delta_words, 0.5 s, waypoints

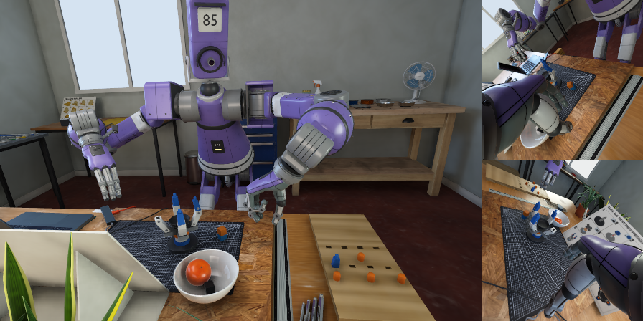R -408 308 711, -1 100 0, 63 0 -77, 96, tips 15 -12 123, 21 106 124, 4 106 125, -13 107 122. L 47 332 550, 0 100 -1, 85 -1 -52, 29, tips 15 -25 124, 24 -69 126, 6 -69 125, -10 -40 66. Base. Camera 479, -1 32 95, 100 4 0

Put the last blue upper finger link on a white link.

R right 0t500500500i500500500m500500500r500500500 L right 169 down 70 near 31 ccw 26 close 1t500500500m500500500r500499499 B500500500
